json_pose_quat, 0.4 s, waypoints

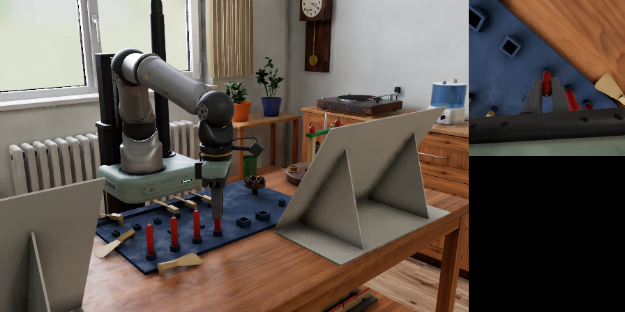R 675 -148 64, 0 -1 -100, 71 -70 0, 13. Base. Camera 1387 -678 431, -75 61 -26, 63 77 -1
{"arm": {"position": [0.675, -0.148, 0.064], "rotation": [0.003, 0.923, 0.385, -0.001], "gripper": 0.013}, "base": [0.000, 0.000, 0.000]}

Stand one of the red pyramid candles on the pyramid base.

{"arm": {"position": [0.674, -0.145, 0.087], "rotation": [-0.001, 0.924, 0.381, -0.001], "gripper": 0.000}}
